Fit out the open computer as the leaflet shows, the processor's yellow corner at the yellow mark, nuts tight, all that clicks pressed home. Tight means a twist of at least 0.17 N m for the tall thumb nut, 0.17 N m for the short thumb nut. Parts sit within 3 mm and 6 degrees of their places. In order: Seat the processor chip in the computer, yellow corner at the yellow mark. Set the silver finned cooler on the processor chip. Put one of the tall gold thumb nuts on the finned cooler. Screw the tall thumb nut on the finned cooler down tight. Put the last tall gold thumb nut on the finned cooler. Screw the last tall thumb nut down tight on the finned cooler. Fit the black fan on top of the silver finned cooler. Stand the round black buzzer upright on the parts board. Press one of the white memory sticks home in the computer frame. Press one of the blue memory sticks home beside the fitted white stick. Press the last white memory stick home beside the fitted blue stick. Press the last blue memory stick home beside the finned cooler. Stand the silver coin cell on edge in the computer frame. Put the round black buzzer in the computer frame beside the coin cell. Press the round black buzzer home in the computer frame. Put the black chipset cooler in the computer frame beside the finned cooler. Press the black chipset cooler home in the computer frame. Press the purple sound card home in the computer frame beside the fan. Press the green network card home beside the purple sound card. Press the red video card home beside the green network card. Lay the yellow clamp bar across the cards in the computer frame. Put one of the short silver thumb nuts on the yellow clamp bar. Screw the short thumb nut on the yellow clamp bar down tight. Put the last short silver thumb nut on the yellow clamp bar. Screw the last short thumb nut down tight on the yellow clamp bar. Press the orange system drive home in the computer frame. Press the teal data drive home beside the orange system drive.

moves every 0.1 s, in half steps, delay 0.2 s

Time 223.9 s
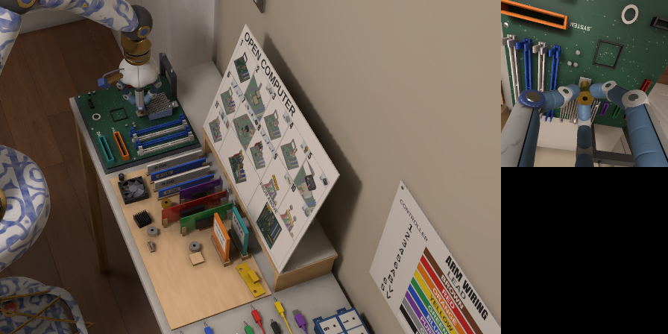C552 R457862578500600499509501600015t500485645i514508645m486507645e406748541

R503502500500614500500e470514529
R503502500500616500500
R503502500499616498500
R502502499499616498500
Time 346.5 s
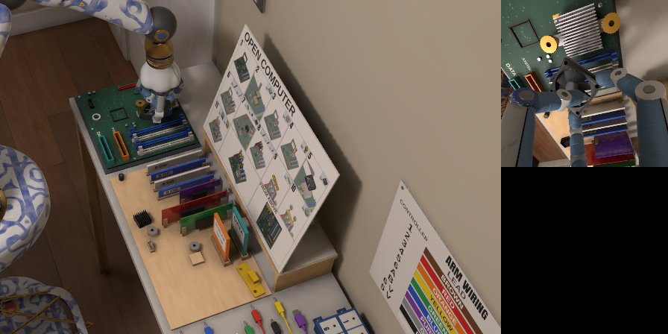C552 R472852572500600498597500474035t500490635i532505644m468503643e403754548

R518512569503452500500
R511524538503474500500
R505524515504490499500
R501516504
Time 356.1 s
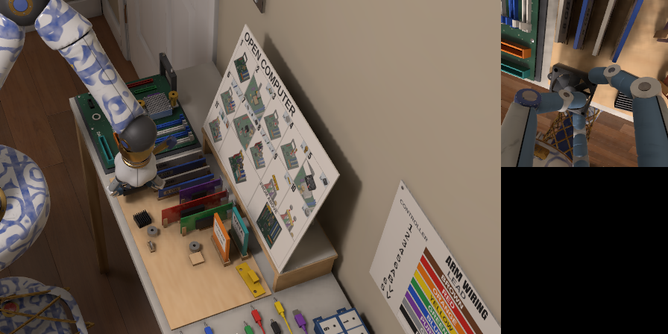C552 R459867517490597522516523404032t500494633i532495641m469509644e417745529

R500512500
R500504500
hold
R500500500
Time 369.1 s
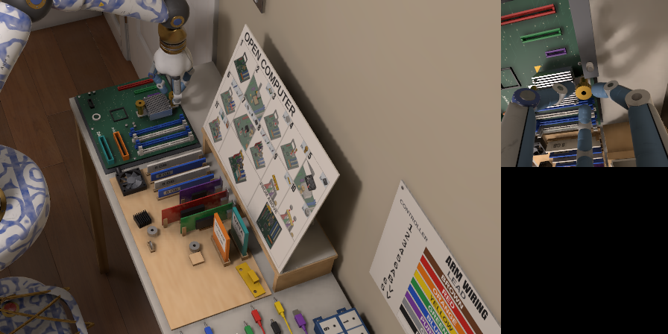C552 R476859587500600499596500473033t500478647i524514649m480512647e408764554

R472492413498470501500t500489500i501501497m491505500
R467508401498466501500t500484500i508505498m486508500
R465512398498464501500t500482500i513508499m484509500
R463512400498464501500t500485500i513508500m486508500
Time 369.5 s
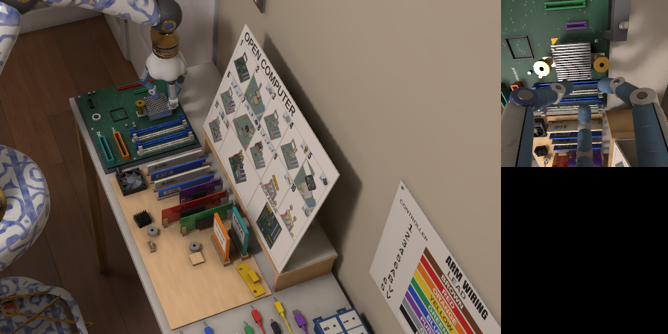C552 R472855572500600500600500491042t500471647i526515647m476514647e405751545

R465512398498464501500
R465512398498464501500
R465512398498464501500
R467516404497466500500e502474456
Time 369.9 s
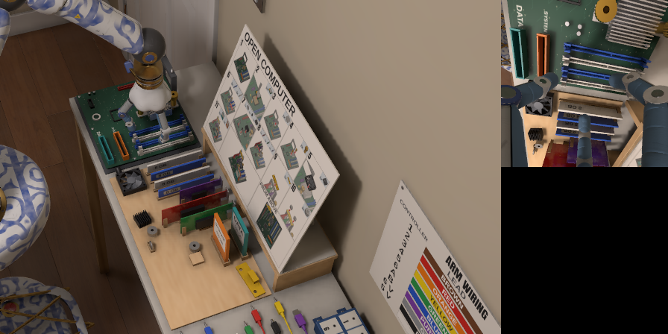C552 R464858551500600500599500517075t500454647i539523647m461523647e404741533

R472522416497470500500e508484467
R479528439498478501500e516494478
R490530467
R497526487
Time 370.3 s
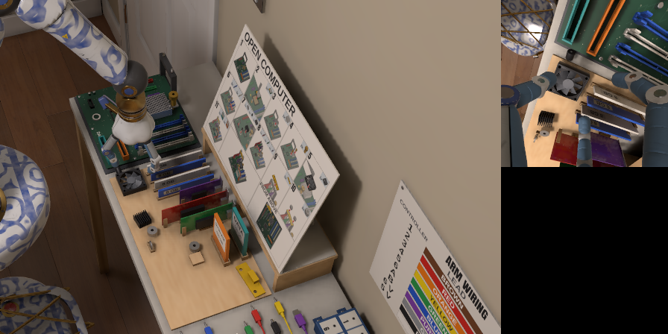C552 R458862532500600500592500540077t500453647i540523647m460523647e406737525

R500516497
R500506500500500500500
hold
hold
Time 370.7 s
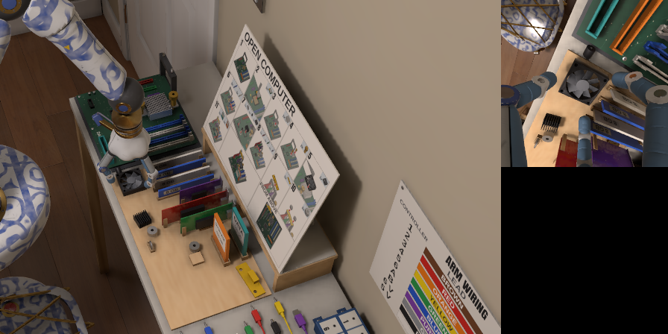C552 R457867529500600500591500542077t500453647i540523647m460523647e409739525

R500500500
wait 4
R500502500
hold
hold
hold
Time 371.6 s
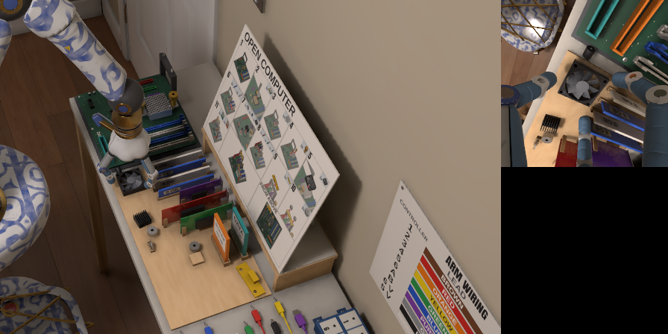C552 R457867529500600500591500542077t500453647i540523647m460523647e409739526

R499512498500498500500
R499522498
R500526500
R500522500
R500514500
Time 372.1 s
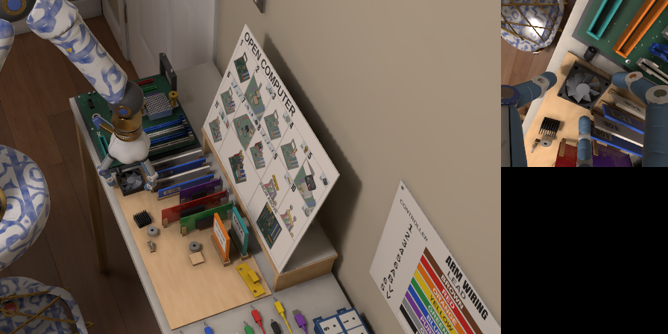C552 R457870529499600500590500543077t500453647i540523647m460523647e411741527

R500508500
hold
hold
hold
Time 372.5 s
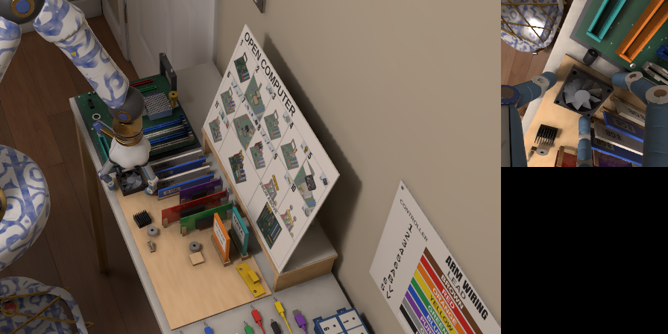C552 R457873529500600500590500543077t500453647i540523647m460523647e413742527

Rt500506500i495497500m505497500
Rt500511500i490494500m510494500
Rt500503499i496497499m504497499
Rt500509498i488493497m512493497
Rt500513496i482490494m518490494
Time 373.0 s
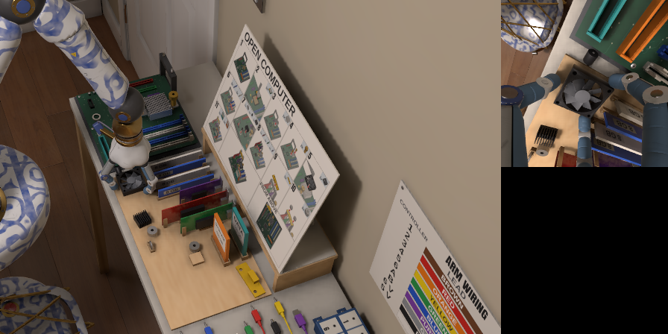C552 R457873529500600500590500543064t500461647i535520647m465520647e413742527

Rt500517496i478488493m522488493
Ri479489493m521489493
hold
Ri479490493m521490493
hold
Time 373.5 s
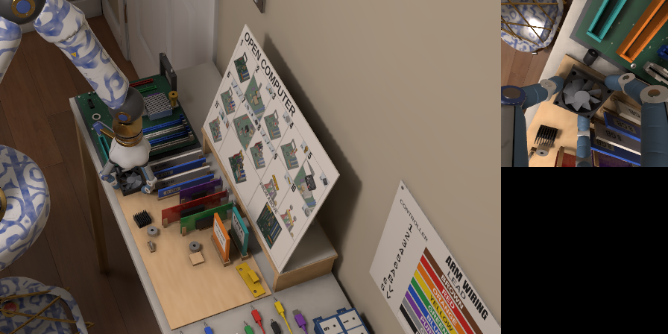C552 R457873529500600500590500543059t500464646i533518646m467518646e413742527

hold
R500484500
R500462503500504500500
R503436519500516500500
R507422542500534500500
R513436573500560500500
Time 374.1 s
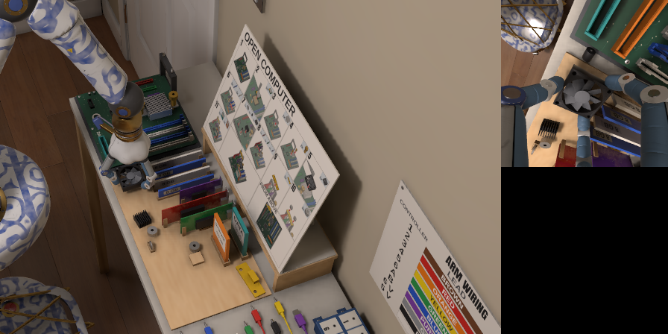C552 R457865531500600500592500538059t500464646i533518646m467518646e408738526

R520460596498584501500e461524562
R522480611498594501500
R521490616500598500500i478491493m522491493
R523496615500598500500
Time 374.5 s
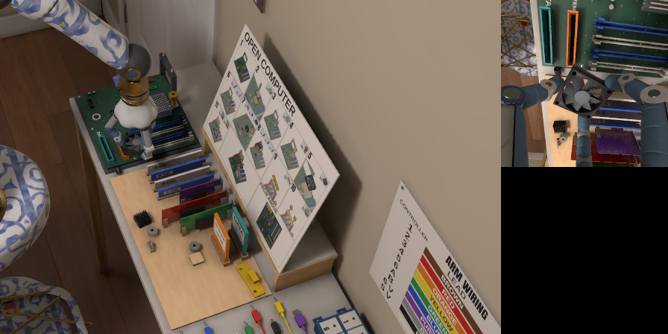C552 R461855549500600499599500484059t500464646i533518646m467518646e399742536

R523498615500598500500
R522502611502594499500
R517508599502584499500
R512520566502556499500
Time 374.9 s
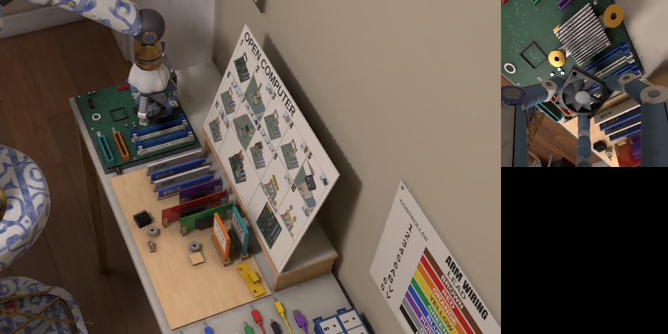C552 R465855573499600499565499424058t500464646i533518646m467518646e397755551

R506530532502526499500e501536526
R504526510502510499500
R501514504
R500506500
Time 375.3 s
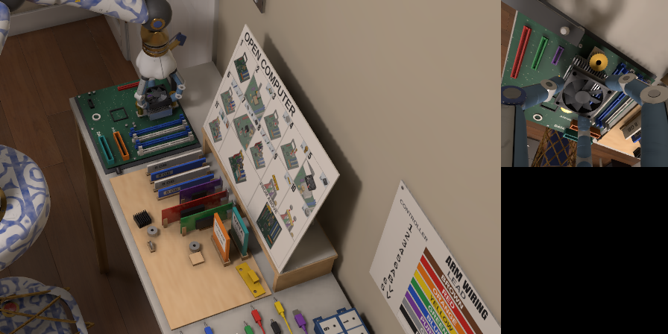C552 R467859582500600498542499409058t500464646i533518646m467518646e397763558

hold
hold
Ri478491493m523492493
hold
hold
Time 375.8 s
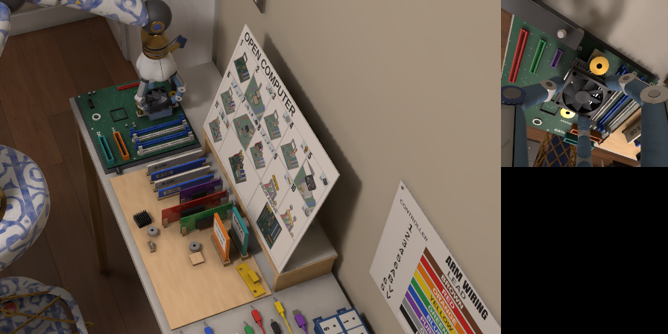C552 R467860582500600499542499409058t500464646i533518646m467518646e397764558

R501506502503498500500
R500514503
R498514501
R500510500501500502500
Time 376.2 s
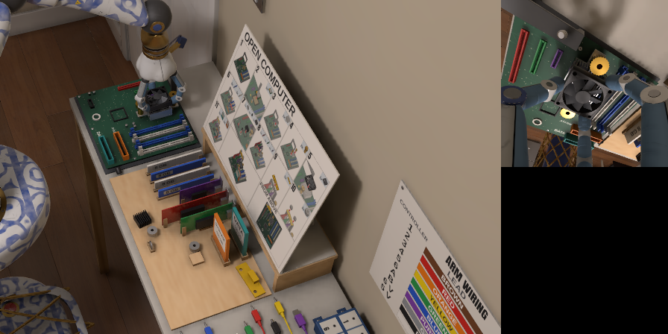C552 R467861582500600500542500409058t500465646i533518646m467519646e398764558

R500508500t500512496i477491492
hold
hold
R500506500t500519493i468486486m532486486
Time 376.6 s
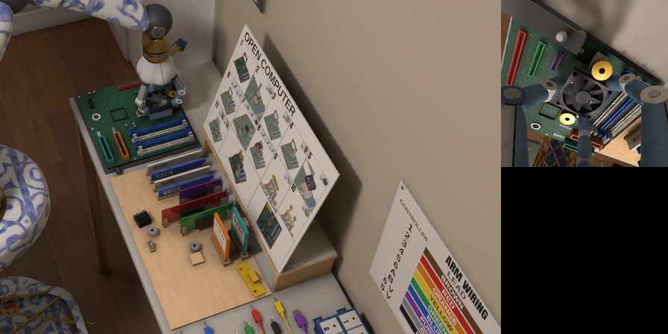C552 R467863582499600501543501410058t500465646i533519646m467519646e398764558

R502512499t500523491i463483482m537483482
R502516499t500524491
R502522499i463483482m537483482
R502524499
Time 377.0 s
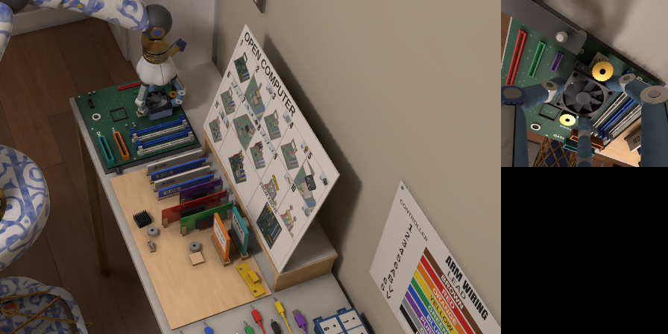C552 R467864583499600501543501410057t500466645i532519646m467519646e399765558

R502524499t500524491i466480483m535480483
hold
Rt500525490m535480482
Ri465481482m536481482
R500522500t500526489i464481481m537481481
Rt500527489i463480481m537480481
R500514500
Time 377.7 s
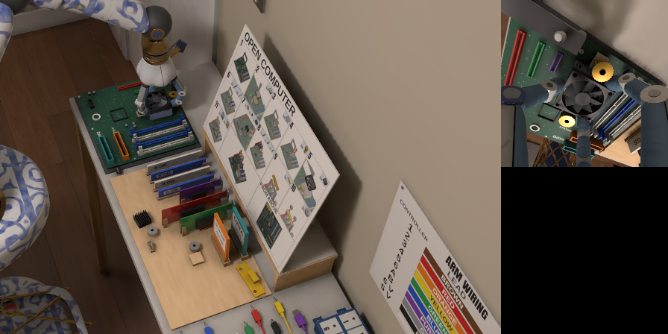C552 R467864582499600501543501410056t500466645i532517645m467517645e399765558

R500508500
R502502499
R502496499
R502496499
R500496500
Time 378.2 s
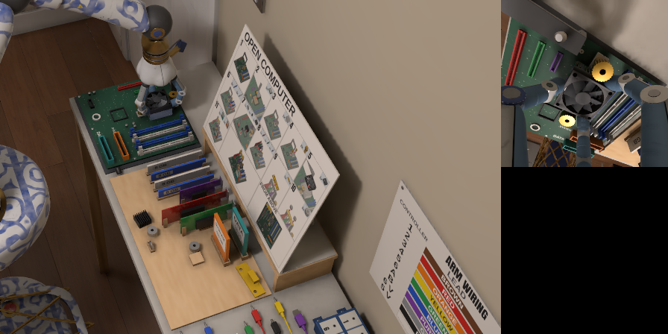C552 R467864582499600501543501410056t500466645i532517645m467517645e399764558

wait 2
Rt500514496i480489493m520489493
R502498499t500499500i499500500m501500500
Ri501500500m499500500
Rt500499500i501501500m499501500
Rt500499500i501501500m499501500
R500500500t500498500i501501500m499501500
Rt500497500i503502500m498502500
Rm498502500
Ri502501500
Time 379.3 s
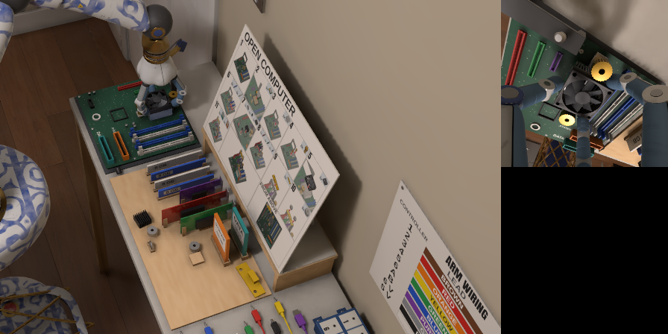C552 R467864582499600501543501410065t500461645i536519646m463519646e399764558

R500490500t500498500i501501500
R500474500t500497501i501501501m500501501
R499448498500496500500t500497501i501502500
R498418494500490500500i501502500m500501500
R491414481499466498500t500505501i495498500m505498500e478452469
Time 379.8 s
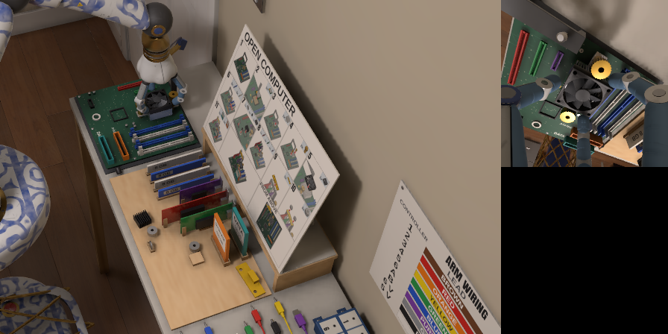C552 R467860582499600501543501410070t500458646i538521646m462521646e398761556

R486436465496434495500t500511501i490495501m510495500e477448461
R481468453496410495500t500512500m511495500e483448459
R480496446493400495500t500512500i490494500m511494500
R478516447492398497500t500513500i489494500m511494500
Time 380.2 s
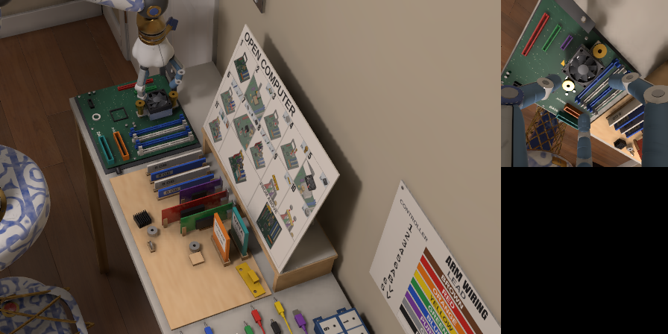C552 R465845577502600500571499429058t500464647i533519647m468518647e393750548

R478522447490398498500t500511500i489494500m511494500
R478524447490398498500t500504498i494497498m505497498
R478524447489398499500t500515493i480489490m519489490
R478524447489398499500t500502500i497498500m502498500
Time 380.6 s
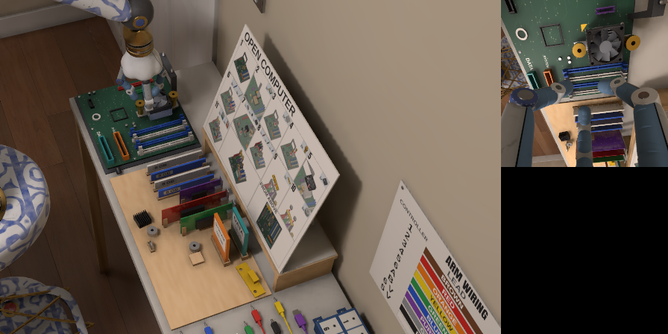C552 R461848566505600497600495497030t500478647i521512647m480512647e394742539

R480524446487398500500t500510496i487492494m513492494
R480524446484398500500t500516491i480488486m520488486e505482469
R478524447484398500500t500496502i505503503m495503503e502486472
R477524449484400503500
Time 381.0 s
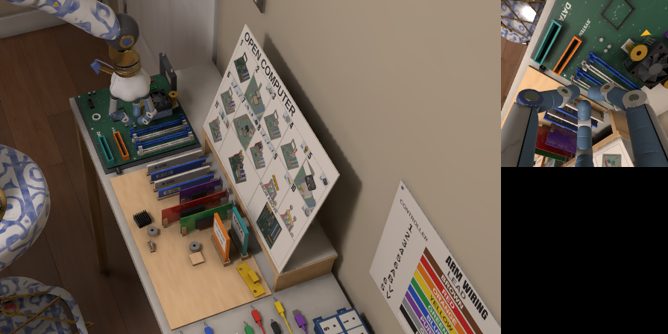C552 R456853554509599494574498567008t500487643i509506642m490505642e395737531

R478524447483398504500
R480528446483400504500
R480534449483402504500
R483536459484422503500
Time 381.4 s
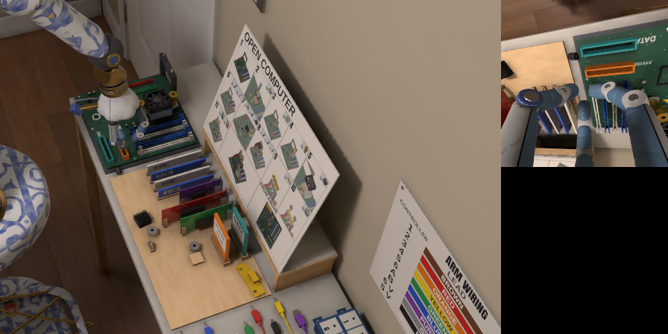C552 R452859543513599491508508599021t500481646i515509646m484509646e397734524

R489538475490454504500
R495532491496480501500
R499520496
R500508500
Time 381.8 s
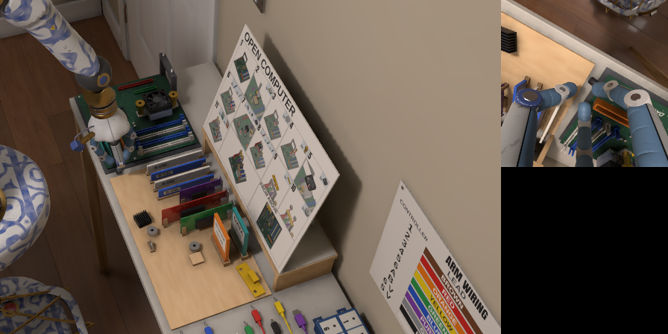C552 R449867535515598488461517591023t500481646i516510647m483509646e401736525

R500502500500500500500
hold
hold
R500512497
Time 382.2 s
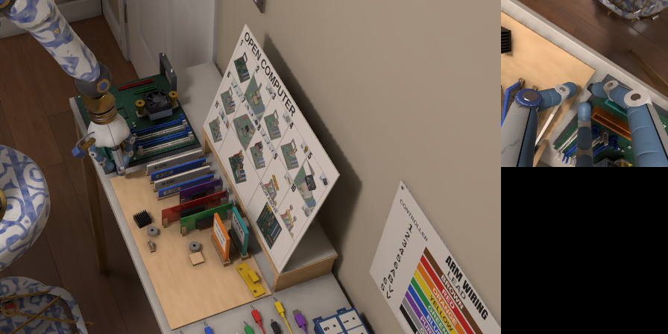C552 R449869535516598488460517590023t500481646i516510647m483509646e402736526

R502522496498500501500
R502524499
R502518499
R500512500
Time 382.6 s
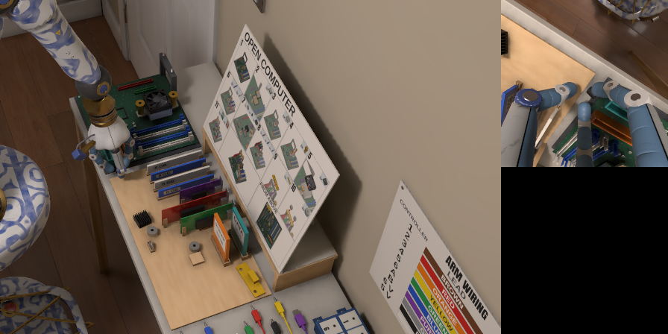C552 R449872535515598488460518590023t500481646i516510647m483509646e404739528

R500508500
hold
hold
hold
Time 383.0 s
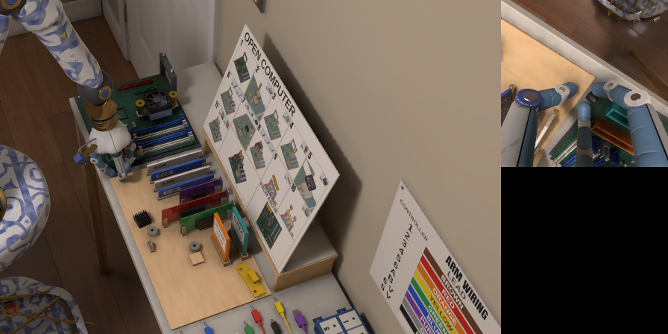C552 R449874535515598488460517590023t500481646i517509647m483509646e405740530

Rt500504500i496498500m504498500
hold
Rt500504500i496498500m504498500
Rt500501500i499499500m501500500
Rt500503499i495497498m505498498
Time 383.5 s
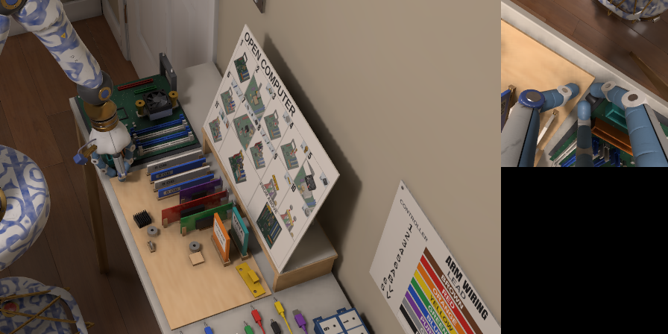C552 R449874535515598488460517590015t500484646i514508647m486507647e405740530

Rt500505498i493496496m507496496
Ri493496496
Rm506497497
hold
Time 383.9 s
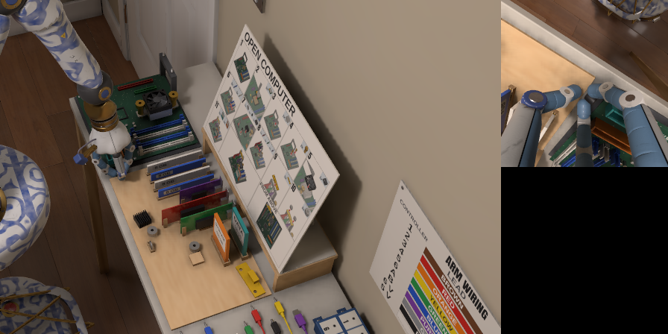C552 R449874535515598488460517590009t500489645i512505646m488505645e405740530

Rm506499498
hold
hold
hold
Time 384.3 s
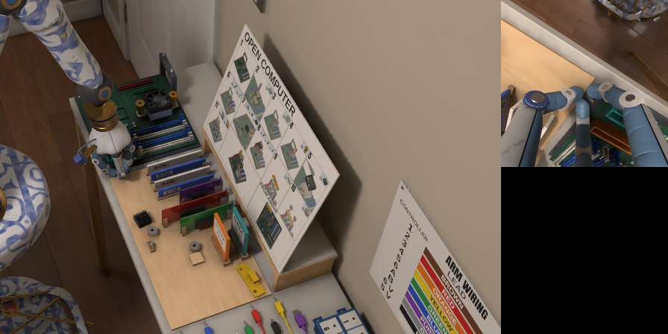C552 R449874535515598488460517590008t500490644i512505646m488504645e405740530

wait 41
R500494500
R500490500
R499484498
R500480500
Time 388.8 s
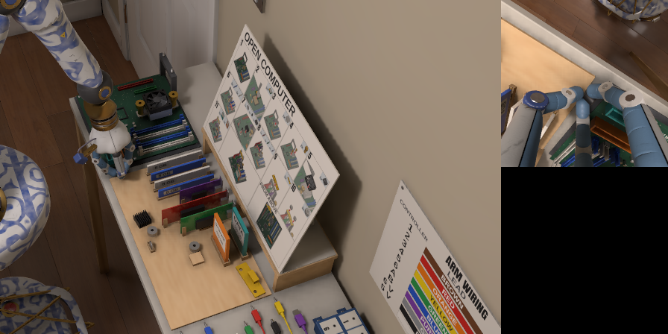C552 R449873535515598488460517590008t500490644i512505645m488504645e405739529

R500478500
R500480500
R500486500
R500492500
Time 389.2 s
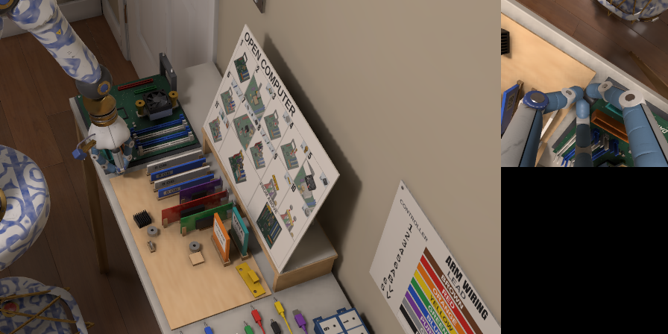C552 R449869535515598488460517590008t500490644i512505645m488504645e402737526

R500496500
hold
hold
hold
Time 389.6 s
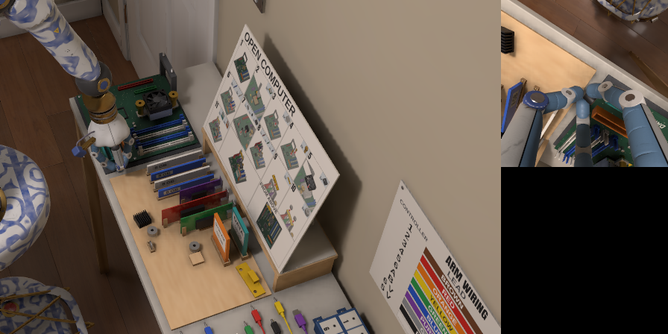C552 R449868535515598488460518590008t500490644i512505645m488504645e402736525

R502482499
R505464493501500502500
R516448478507500502500e487472448
R533442461512500505500e495472430
R547456444518500508500
